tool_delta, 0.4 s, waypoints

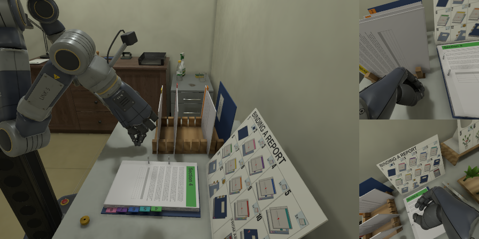R -84 260 502, 15 67 73, 67 48 -57, 13, tips 15 33 124, 21 61 125, 4 62 125, -13 62 122, -28 63 109. L -174 511 730, 4 92 -39, -93 -10 -34, 0, tips 15 -42 124, 22 -51 126, 4 -49 125, -12 -51 122, -28 -53 109. Base. Camera 561, 0 48 88, 100 -1 0

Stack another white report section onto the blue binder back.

R560418600498481458499t500500500i500499500m500500500r500500500l500500500 L500500500500500500501t501497500i500502499m500500500r500500500l500500500 B500500500
